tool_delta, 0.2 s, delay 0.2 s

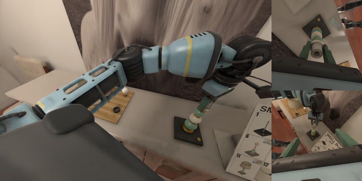R 414 37 20, -40 56 73, 71 -31 63, 110. L 279 288 240, 0 100 0, -91 0 -42, 37. Base. Head 35 41. Camera 504, 0 65 76, 100 0 0

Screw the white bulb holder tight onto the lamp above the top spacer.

R500500500 L500500500501499598490 B500500500
